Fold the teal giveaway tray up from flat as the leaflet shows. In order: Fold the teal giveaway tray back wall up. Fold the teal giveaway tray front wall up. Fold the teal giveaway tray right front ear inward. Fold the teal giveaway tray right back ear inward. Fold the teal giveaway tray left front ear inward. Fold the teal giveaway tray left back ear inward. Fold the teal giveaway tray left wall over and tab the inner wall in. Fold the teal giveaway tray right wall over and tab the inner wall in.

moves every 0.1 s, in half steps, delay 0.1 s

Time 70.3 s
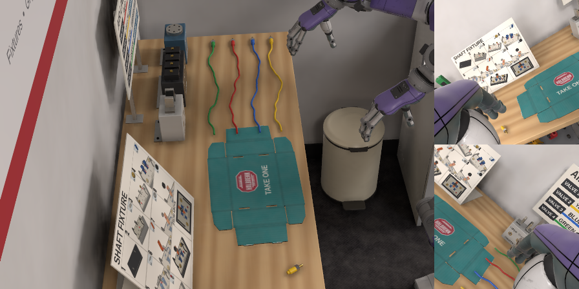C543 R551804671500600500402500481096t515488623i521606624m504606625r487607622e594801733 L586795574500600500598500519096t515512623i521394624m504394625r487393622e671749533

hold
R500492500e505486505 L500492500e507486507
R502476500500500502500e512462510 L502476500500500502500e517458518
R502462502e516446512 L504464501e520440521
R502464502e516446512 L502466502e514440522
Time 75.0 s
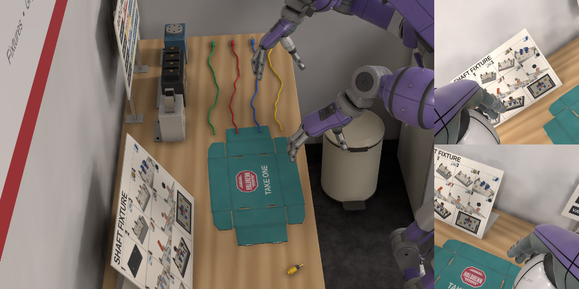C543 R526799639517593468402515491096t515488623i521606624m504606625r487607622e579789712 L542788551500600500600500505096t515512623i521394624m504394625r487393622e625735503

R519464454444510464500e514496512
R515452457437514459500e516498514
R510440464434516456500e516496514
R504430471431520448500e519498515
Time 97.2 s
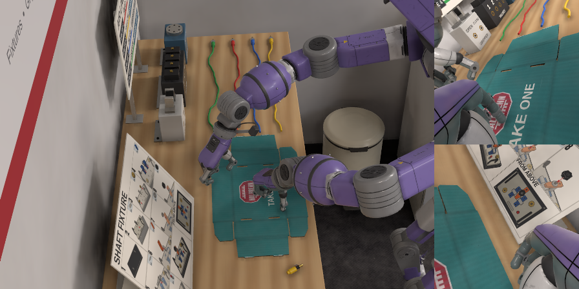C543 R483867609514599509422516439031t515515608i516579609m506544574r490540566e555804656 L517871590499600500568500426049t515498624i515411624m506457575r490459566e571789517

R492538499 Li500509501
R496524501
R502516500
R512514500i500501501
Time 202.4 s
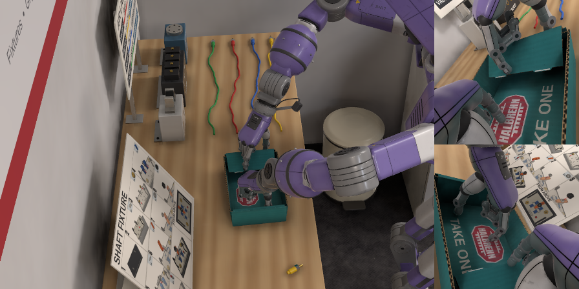C543 R508862621500600502433501426047t515506624i515593626m506544574r490540566e565779689 L507871589500600500570500428046t514495623i515410624m506457575r491460566e557778522

R498500512520472485500t502516497i502481498m500500497r500500497e491516479
R495496509520472487500t501502497i500495499m500500497r500500497e489510471 Li502510500
R494496503518474489500t500492499i500503500m500500497e488506465
R494496501519476491500t499487500i499508501m500500497r500501497
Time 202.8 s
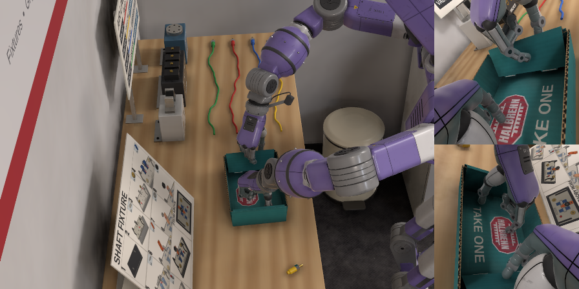C543 R509861624511598519453522415012t516531621i517571626m506544569r490540561e563783684 L507871588500600500570500428046t514495623i515410624m506457575r491460566e557778522

R494498499517478493500t497477503i498520498m500500506r500500506 Li501509500
R494500499509486494500t498481502i498520497m500500506r500499506
R496502499504494497500i498517496m500500506
Rr500500502
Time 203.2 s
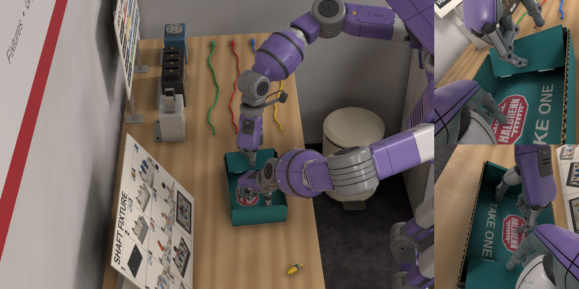C543 R509860625512594532468534411042t514509623i515589624m506544573r490540564e561784677 L507871588500600500570500428046t514495623i515412624m506457575r491460566e557778522

Li501508501
Ri500499500
Rt501499500
Ri501496501 Li501507501
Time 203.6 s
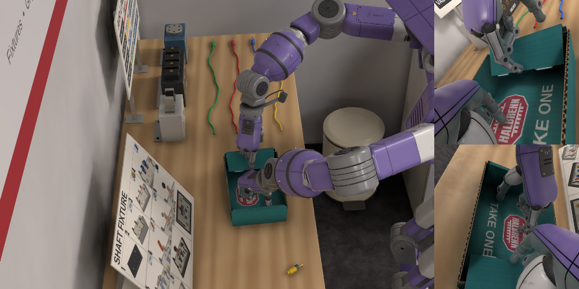C543 R509860625512594532469534411051t514505623i514597622m506544574r490540566e561784677 L507871588500600500570500428046t514495623i515412624m506457575r491460566e557778522

R494506501i501495501
Rt500500501i501493502
Ri500493502
Rt499500500i500492502
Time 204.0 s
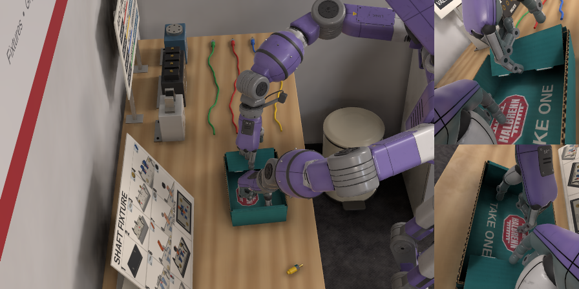C543 R509860625512594532469534411051t515504623i515596622m506544574r490540566e561785677 L507871588499600500570501428045t514494623i515412624m506457575r491460566e557779522

Rt500500499i500491501 Li500507500
R496506503i500491501
R495514505t501500500i501491501 Li500506500
R493520507t499500500i500491500
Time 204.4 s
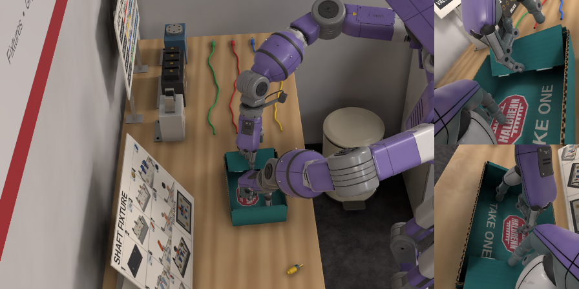C543 R509860624512594532469534411049t515504623i515593624m506544574r490540566e561785677 L507871588500600500570501428045t514494623i515411624m506457575r491460566e557778522

R493522509i500491500
R493518509t499500500i500492500
R494512513t501500500
R496510513
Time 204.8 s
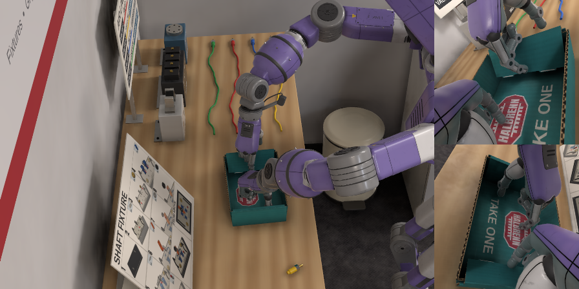C543 R508863625512594532469534411047t514504623i515588624m506544574r490540566e561787677 L507871589500600500569500428045t514494623i515411624m506457575r491460566e557778522

Li501506501
Lt501492501
hold
Ri500495500
Ri506489501m499499493r500498494
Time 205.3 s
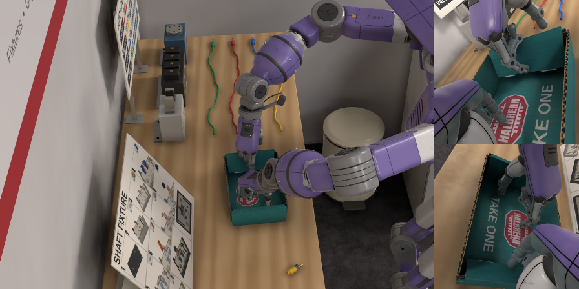C543 R508864626511594532469534411047t515504623i515588624m506544574r490540566e561787677 L507871588500600500570501428045t514494623i515411624m506457575r491460566e557778522

Rm499499492 Li501505500
Ri504490501r500498494
Rr500499497
Rr500499496
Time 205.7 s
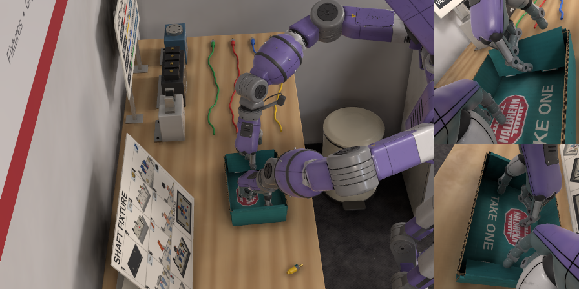C543 R508864626511594532469534411045t515504623i521585625m505543566r490538560e561787677 L507871589500600500570500428046t514495623i515412624m506457575r491460566e557778522

Rr500500496 Li500504501
Rr500500496
Rr500500499
Rr500500502
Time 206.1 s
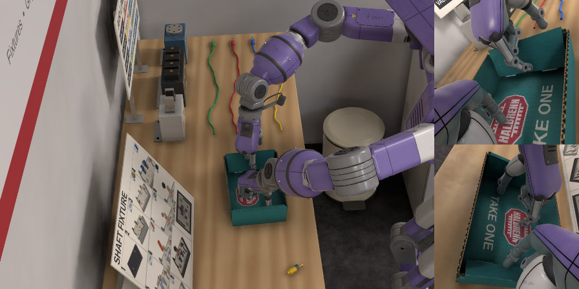C543 R508864626511594532468534411044t515504623i521585625m505543566r490537555e561787677 L507871589500600500570500428045t514494623i515412624m506457575r491460566e557778522

Rr500500503 Li500503500
Rr500501504
Rr500501505 Li501503500
Rr500501505
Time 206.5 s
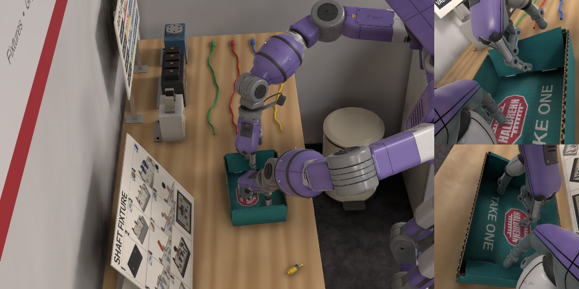C543 R508864626511594532468534411044t515504623i521585625m505543566r490538558e561787678 L507871589500600500570500428045t513494623i515412624m506457575r491460566e557778522

R495504507r500501503
R489502510r500500499 Li501503501
R485498510i500492500r500499495
R488494514r500499494
